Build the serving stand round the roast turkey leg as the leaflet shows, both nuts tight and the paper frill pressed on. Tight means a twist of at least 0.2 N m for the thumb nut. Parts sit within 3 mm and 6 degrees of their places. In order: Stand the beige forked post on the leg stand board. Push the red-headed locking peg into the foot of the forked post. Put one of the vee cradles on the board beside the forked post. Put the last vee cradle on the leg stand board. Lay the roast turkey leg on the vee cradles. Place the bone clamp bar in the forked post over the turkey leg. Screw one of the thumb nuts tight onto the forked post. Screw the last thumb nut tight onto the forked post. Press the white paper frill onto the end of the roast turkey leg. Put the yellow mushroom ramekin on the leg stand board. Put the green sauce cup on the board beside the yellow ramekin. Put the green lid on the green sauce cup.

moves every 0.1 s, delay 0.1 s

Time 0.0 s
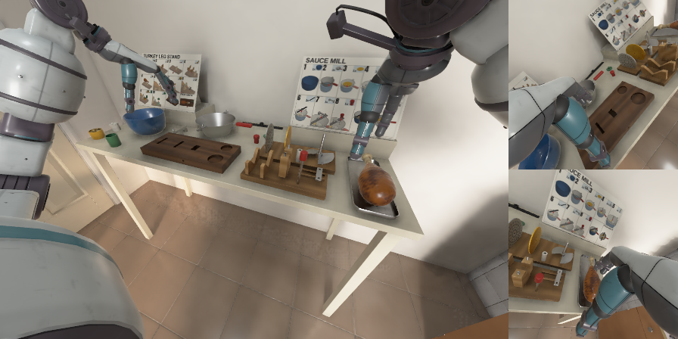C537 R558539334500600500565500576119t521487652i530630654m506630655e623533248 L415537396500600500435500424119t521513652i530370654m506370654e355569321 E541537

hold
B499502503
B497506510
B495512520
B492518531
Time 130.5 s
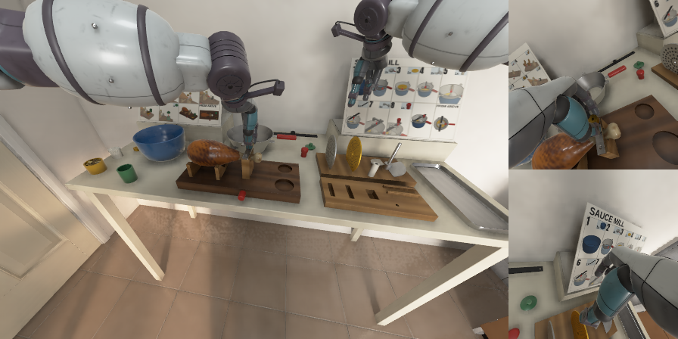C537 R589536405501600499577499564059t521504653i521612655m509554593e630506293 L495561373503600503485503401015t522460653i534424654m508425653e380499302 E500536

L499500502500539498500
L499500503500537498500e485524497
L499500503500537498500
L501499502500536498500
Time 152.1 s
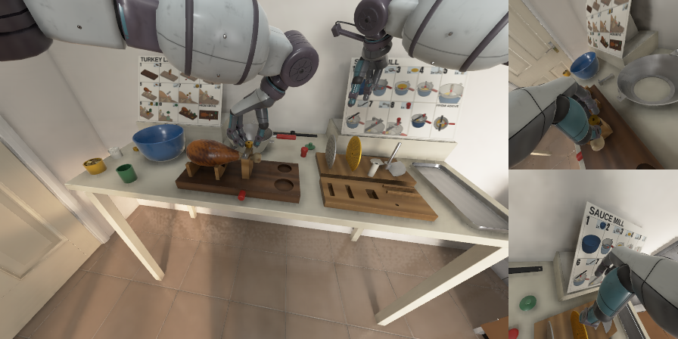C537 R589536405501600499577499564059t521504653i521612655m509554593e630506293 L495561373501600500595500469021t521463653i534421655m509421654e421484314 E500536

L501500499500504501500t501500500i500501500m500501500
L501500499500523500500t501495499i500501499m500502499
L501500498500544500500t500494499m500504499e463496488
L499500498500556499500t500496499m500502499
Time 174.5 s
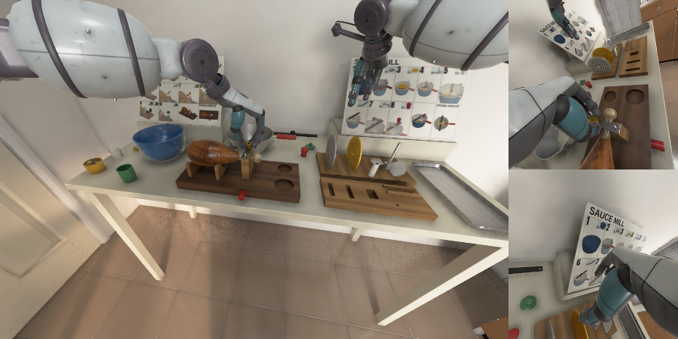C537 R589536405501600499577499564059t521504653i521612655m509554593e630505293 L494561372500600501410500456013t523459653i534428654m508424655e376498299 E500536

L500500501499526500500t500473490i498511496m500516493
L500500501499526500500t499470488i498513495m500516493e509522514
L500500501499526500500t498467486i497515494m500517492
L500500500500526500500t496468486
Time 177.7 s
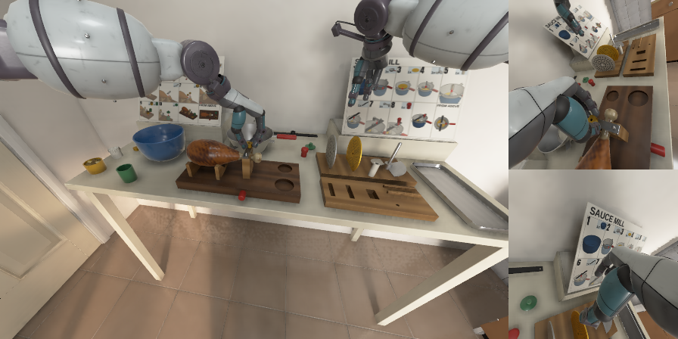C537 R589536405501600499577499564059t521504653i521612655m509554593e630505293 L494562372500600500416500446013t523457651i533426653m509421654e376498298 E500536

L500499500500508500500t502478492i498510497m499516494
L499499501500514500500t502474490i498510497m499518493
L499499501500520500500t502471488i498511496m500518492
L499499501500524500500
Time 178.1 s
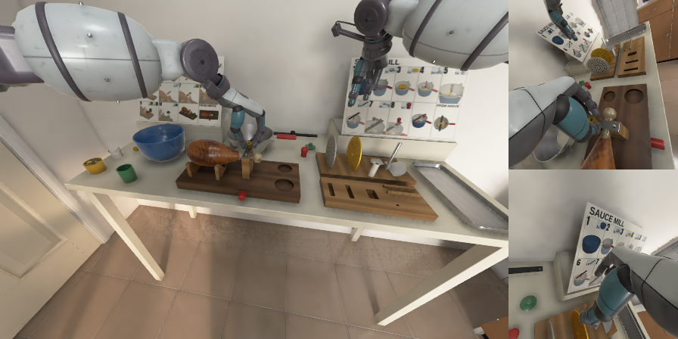C537 R589536405501600499577499564059t521504653i521612655m509554593e630505293 L494562372500600501409500458011t524457652i533428653m508422654e375501299 E500536

L500499500499526500500t500470488i498513496m500520492
L500500500499526500500m499519492e512518514
L500500501499527500500
L499500501500526500500t493471487i497514494m499517492
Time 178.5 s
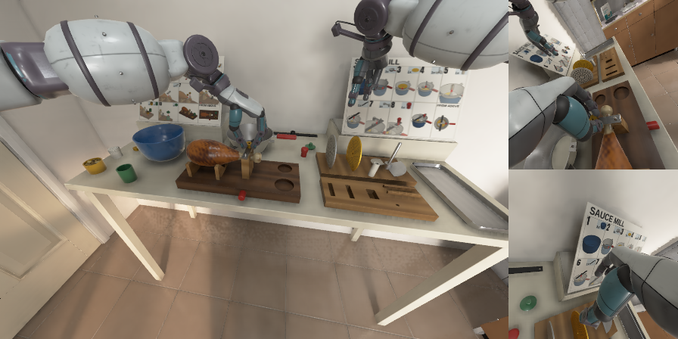C537 R589536405501600499577499564059t521504653i521612655m509554593e630505293 L494561372500600500400500492010t530456652i534427654m509425654e378510304 E500536

L499500501500526501500t491472488m499516493
L499500500500523501500t488473488m500514493e519508514
L500500500499520501500t494477491i498514495m500512494
Lt494489497i499507498m501505498
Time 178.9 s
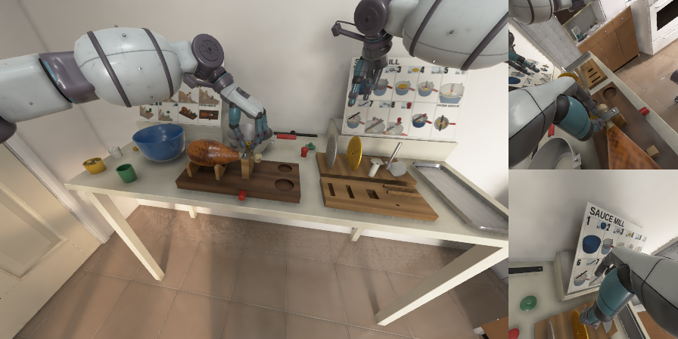C537 R589536405501600499577499564059t521504653i521612655m509554593e630505293 L494561372501600501403500525008t533455651i533426654m507427653e384516310 E500536

L500500500500502501500t499500500i500501500m500499500
L499500499500495500500t498501500i500500499
L499500499500493500500t497501500i500500499m500498500
L499500499500495500500t497501500m500498500
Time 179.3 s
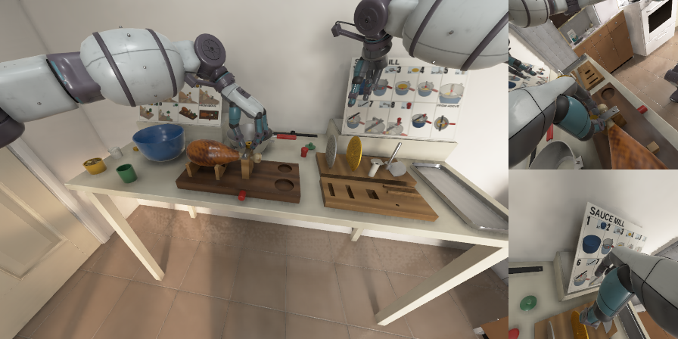C537 R589536405501600499577499564059t521504653i521612655m509554593e630505293 L494561373501600500403500526012t535457652i533424654m507426653e386517311 E500536

Lt497502500i500499500m501497500
L500501500500499500500t496507500i500495500m501493500
Lt491511501i500491501m502489501
Lt490510501i500493501m502490501
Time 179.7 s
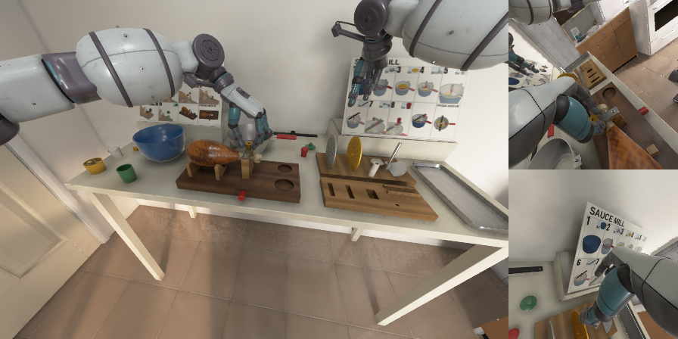C537 R589536405501600499577499564059t521504653i521612655m509554593e630505293 L494562373500600500403500523022t531462652i533420654m508420653e385517310 E500536

Lt493505501m501496501
Lm500501500
L500497500t498500500
L500490500e502491499
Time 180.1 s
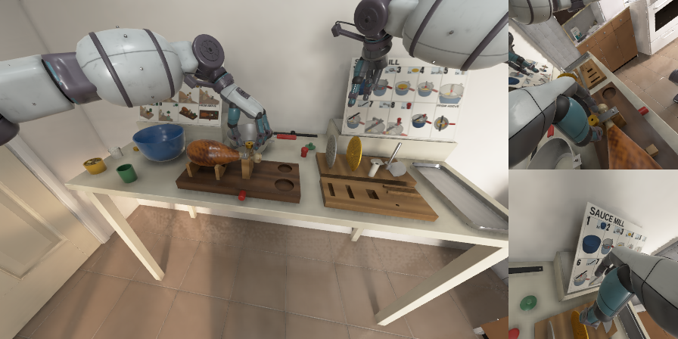C537 R589536405501600499577499564059t521504653i521612655m509554593e630505293 L494562373500600500403500523034t523469653i533415655m509414654e385517310 E500536

L497481501500498500500t499502500i500498500m500498500
L486471505500492500500m500498500
L471470510500485500500
L453480516500477500500e468487475
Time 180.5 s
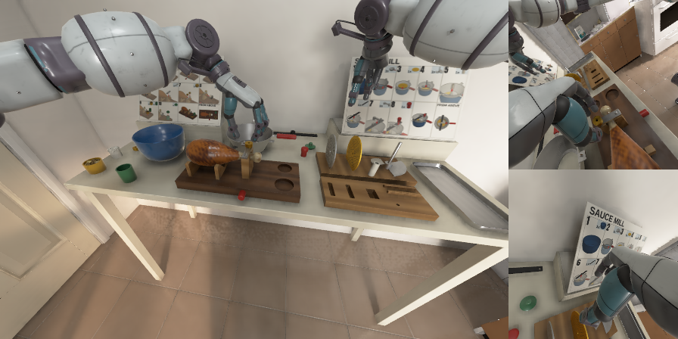C537 R589535405501600499577499564059t521504653i521612655m509554593e629505293 L490553374500600500401500516037t522470653i533413655m509413654e383512308 E500536

L441495520500471500500e460491468
L436501523500468500500e459493465
L437504523500467500500e463497467
L438502523500467500500e467497468
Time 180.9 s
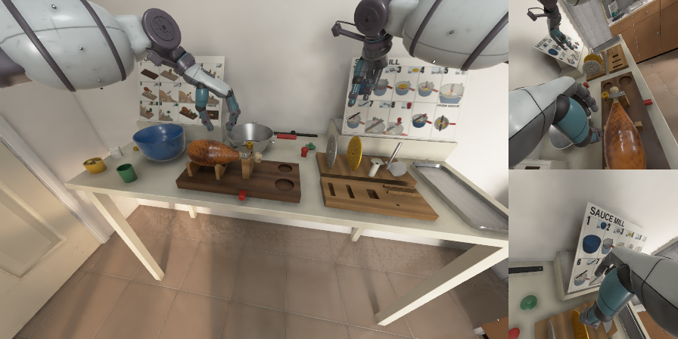C537 R589535405501600499577499564059t521504653i521612655m509554593e630505293 L468550382500600500403500476038t521471653i533413655m509413654e370509297 E500536

L438502522501468500500e471495469
L437502522501468500500e475495471
L437501523501468500500e479495474
L437502523501467501500e483496478
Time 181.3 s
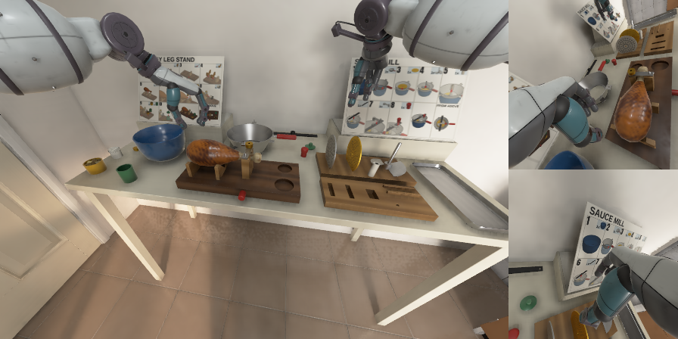C537 R589536405501600499577499564059t521504653i521612655m509554593e630505293 L443551391501600499423500436038t521471653i533413655m509413654e358507285 E500536

L437502523501467501500e486495480
L438502523500468501500e488505486
L438502523500468501500
L437503523500467501500
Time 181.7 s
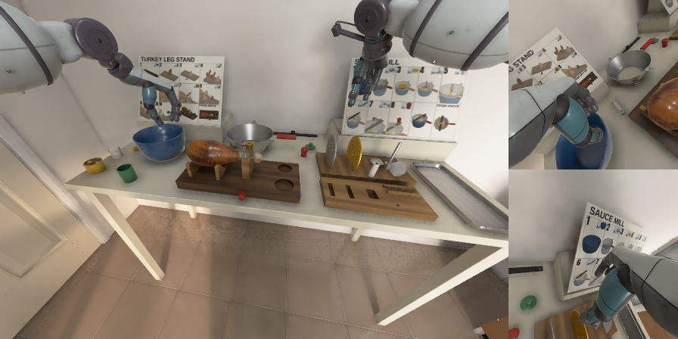C537 R589536405501600499577499564059t521504653i521612655m509554593e630506293 L418552400501600499458500409038t521471653i533413655m509413654e352507278 E500536

L437503523501467501500e498496496
L438502523501468501500e501494499
L438503523501468502500e505494505
L438505523500467502500e508494508
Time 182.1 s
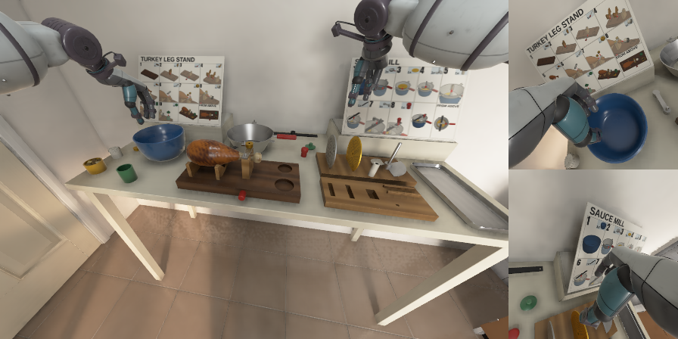C537 R589536405501600499577499564059t521504653i521612655m509554593e630506293 L393553410502600500502500400038t521471653i533413655m509413654e350507276 E500536

L440512523500468502500e510498512
L445525521500471502500e510503514
L455541517500477502500e508512515
L474556510500486502500e503518510
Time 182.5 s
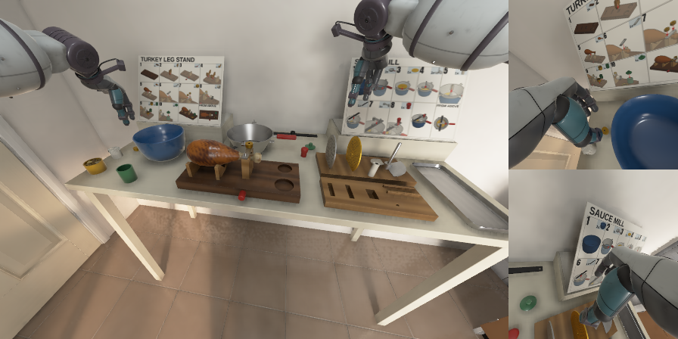C537 R589536405501600499577499564059t521504653i521612655m509554593e630506293 L369560418501600499543499410038t521471653i533413655m509413654e354507280 E500536

L490561504e499521506
L500548501e498516502
L501528500e499509502
L501513500501500500500e499504500
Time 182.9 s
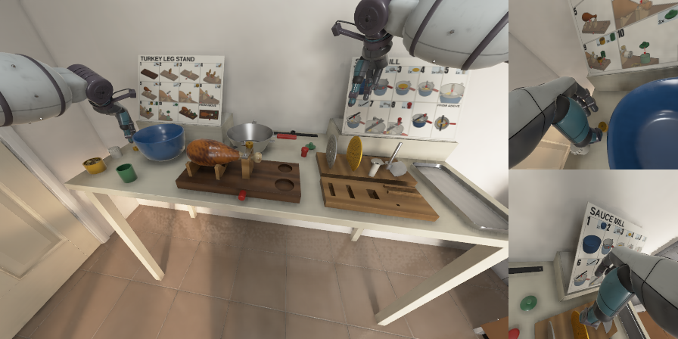C537 R589535405501600499577499564059t521504653i521612655m509554593e630505293 L365579420500600499550500413038t521471653i533413655m509413654e355513283 E500536

L500507500
L500504500
L500502500
hold
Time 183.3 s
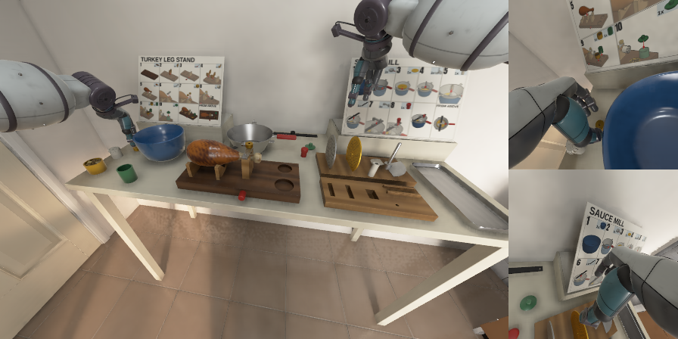C537 R589536405501600499577499564059t521504653i521612655m509554593e630506293 L365583420500600500550500414038t521471653i533413655m509413654e354515284 E500536

hold
L500507500
L499514501
L499520501
L500519501
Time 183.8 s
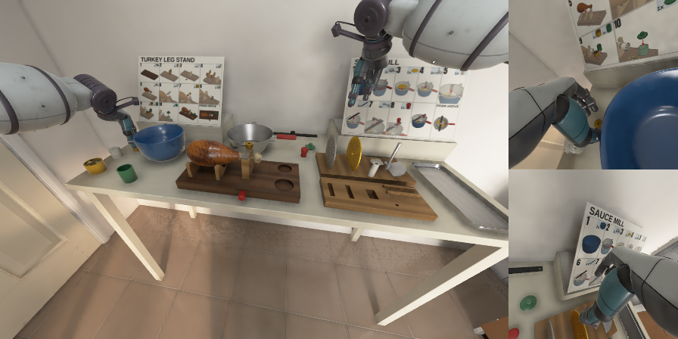C537 R589536405501600499577499564059t521504653i521612655m509554593e630506293 L365585420500600500550500414038t521471653i533413655m509413654e354516284 E500536

L500514500
L500508500500499501500
hold
hold
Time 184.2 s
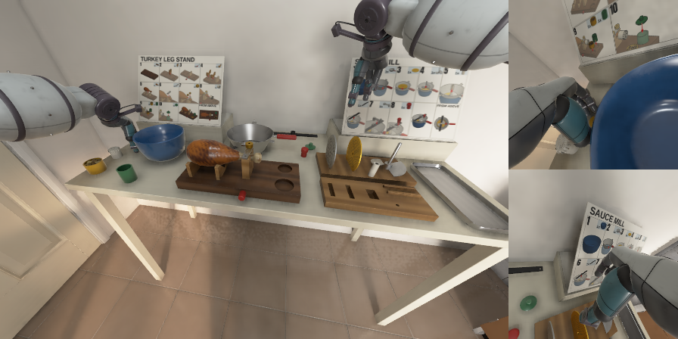C537 R589536405501600499577499564059t521504653i521612655m509554593e630505293 L365591420500600500551500414038t521471653i533413655m509413654e354519284 E500537

hold
Lt500498500i500502500m500502500
L500500499500501500500t500495500i500506500m500505500
Lt500492500i500509500m500508500
L500500500500500500500t500490500m500510500
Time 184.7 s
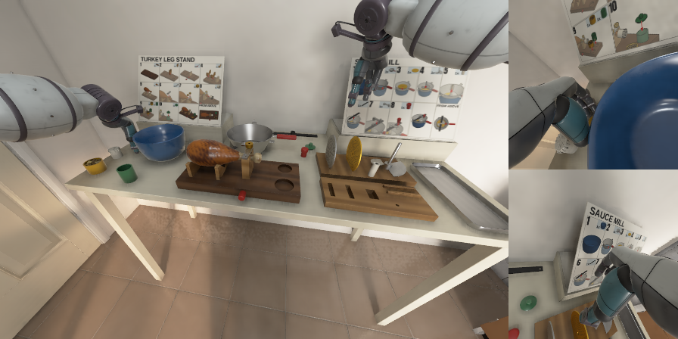C537 R589536405501600499577499564059t521504653i521612655m509554593e630506293 L365591420499600500551500414033t522469653i533415655m509415654e354519285 E500536

Lt500497500i500506500m500505500
Lt500497500i500505500m500505500
Lt500499499i500501499m500501499
Lt500494498i500502499m500502499
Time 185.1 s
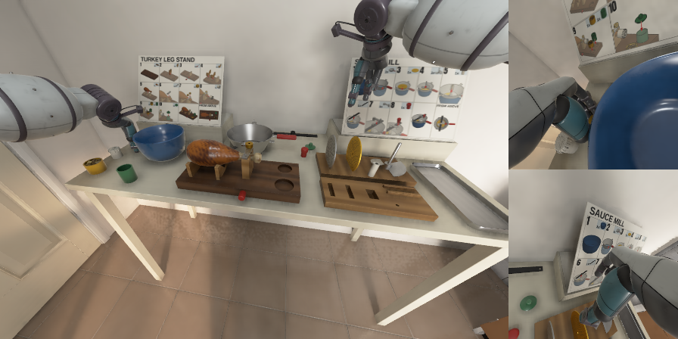C537 R589536405501600499577499564059t521504653i521612655m509554593e630506293 L365591420499600500551500414019t522462653i534423655m509423655e354519285 E500536

Lt501489497i499503498m500504498
L500497500i499505498
L500491500i499505499m500505498e501494500
L500475500e501488498
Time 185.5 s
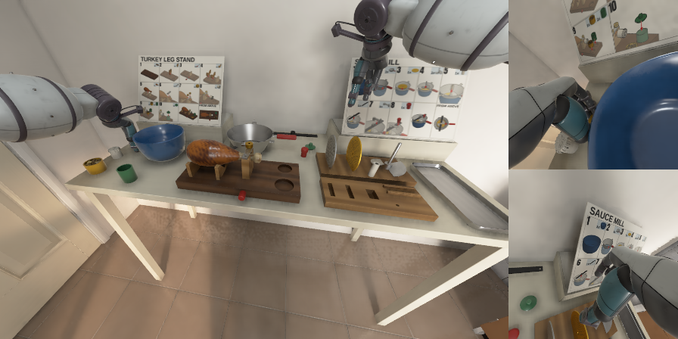C537 R589536405501600499577499564059t521504653i521612655m509554593e630505293 L365591420499600500550500414016t522460652i533424654m509424654e354519285 E500536

L500454500e502482498
L502437499e502477495
L505432497500499500500e504475497
L516436493500497500500e504477497
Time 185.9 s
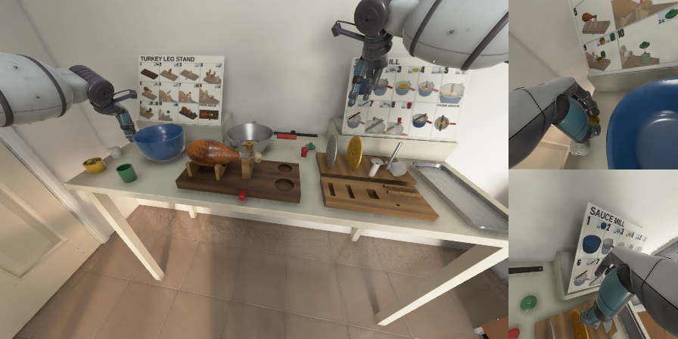C537 R589536405501600499577499564059t521504653i521612655m509554593e630505293 L365575420499600500551500414016t522460653i533424655m509424654e355512283 E500536

L531448486499495500500e503486498
L546461480499493500500
L556474475499492500500
L562484473499491500500e505495504
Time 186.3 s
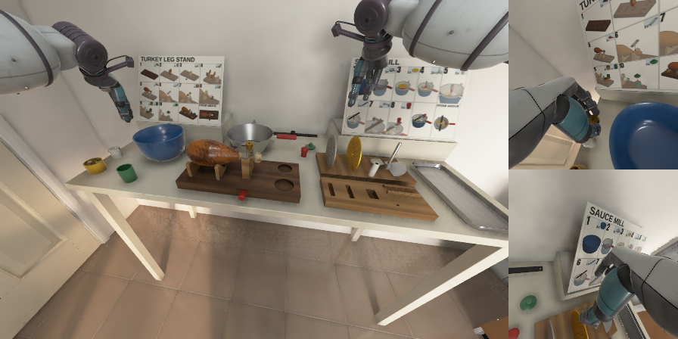C537 R589536405501600499577499564059t521504653i521612655m509554593e630505293 L375553415500600500556501417016t522460653i533424655m509424654e355505282 E500536

L563492471499490500500e507497507
L564498471499490500500e512493511
L564499472498490500500e517486513
L564499472498490500500e520486516
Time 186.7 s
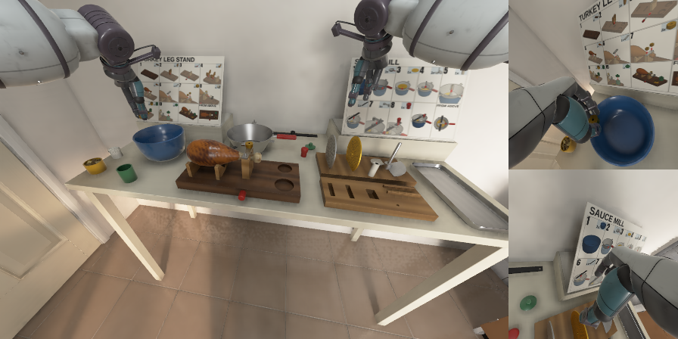C537 R589536405501600499577499564059t521504653i521612655m509554593e630505293 L400549404500600501566501425016t522460653i533424655m509424654e358503283 E500536

L564499471498490500500e523486518
L564500470499490500500e526487520
L564499471499490500500e529486521
L564499471499490500500e533486523
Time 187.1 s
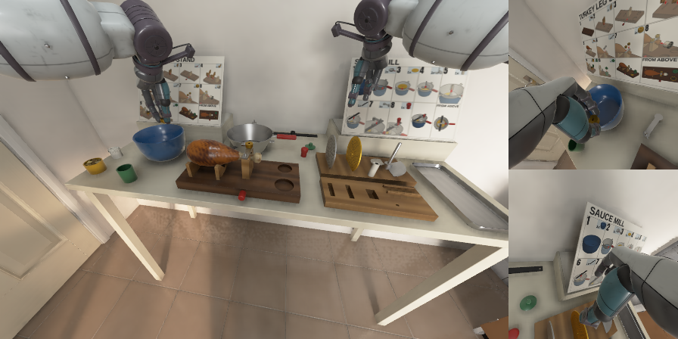C537 R589536405501600499577499564059t521504653i521612655m509554593e630506293 L425548392499600501576501435016t522460653i533424655m509424654e366497289 E500536

L564499471498490500500e537484523
L564499471498490500500e541480522
L564499471499490500500e544480521
L564499471499490500500e546484522
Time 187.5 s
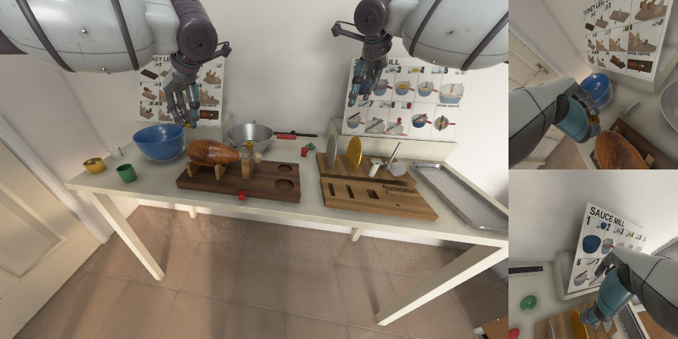C537 R589536405501600499577499564059t521504653i521612655m509554593e630505293 L449547380500600500584501446016t522460653i533424655m509424654e379491297 E500536

L564500471499490500500e549489523
L564499472499490500500e551490522
L564500471498490500500e555484517
L556507474498491500500e553480511
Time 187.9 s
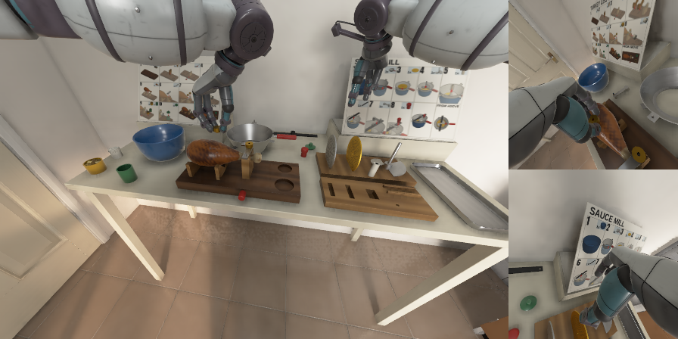C537 R589536405501600499577499564059t521504653i521612655m509554593e630505293 L475546369499600501591501459015t522460653i533424655m509424654e398485306 E500536

L542522480499494500500e540491510
L524529489499496500500e523504510
L509525496
L501514500
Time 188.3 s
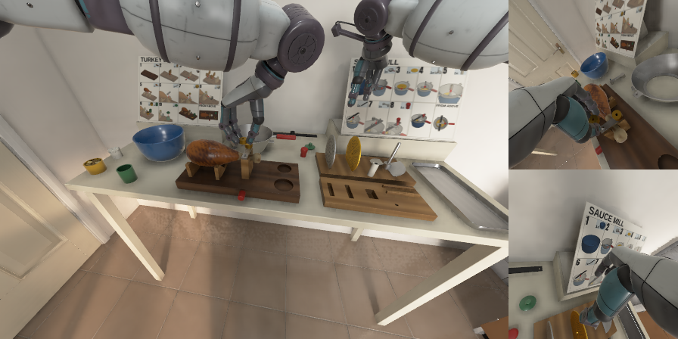C537 R589536405501600499577499564059t521504653i521612655m509554593e629506293 L492553361499600500594501467015t522460653i533424655m509424654e414481310 E500536

L499506500
L500502499
L501501499
hold
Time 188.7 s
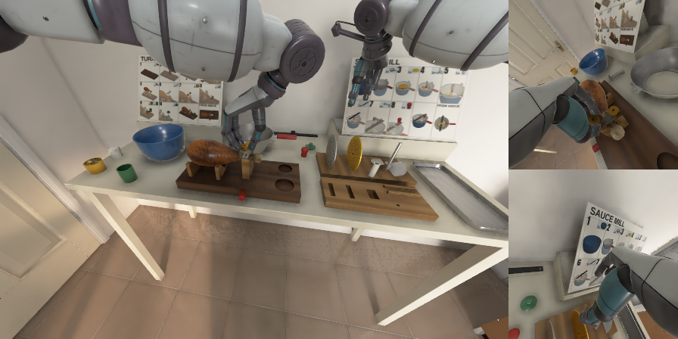C537 R589536405501600499577499564059t521504653i521612655m509554593e630505293 L492557360499600499595501468015t522460653i533424655m509424654e415483311 E500536

hold
hold
hold
hold
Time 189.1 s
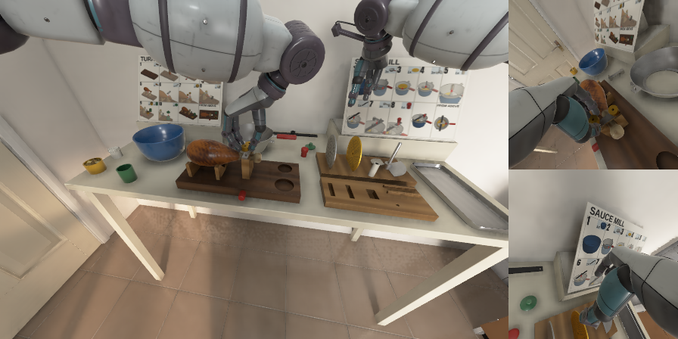C537 R589536405501600499577499564059t521504653i521612655m509554593e630505293 L492557360499600499595501468015t522460653i533424655m509424654e415483311 E500536

L501501499503500502500
L501504499505500503500
L502505499504500503500
L501506500
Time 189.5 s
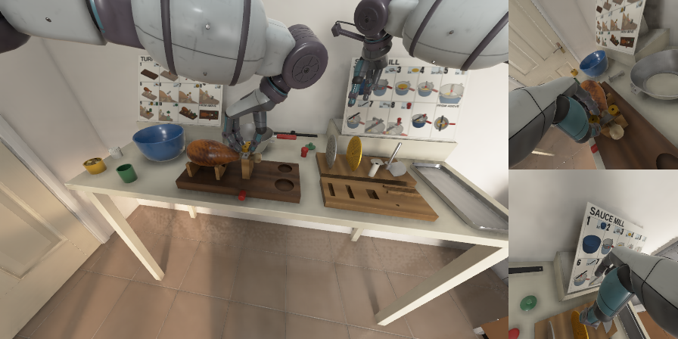C537 R589536405501600499577499564059t521504653i521612655m509554593e630505293 L493558360497600503595504468015t522460653i533424655m509424654e416483311 E500536

L500505500
L499505500
L500503500
L500503500
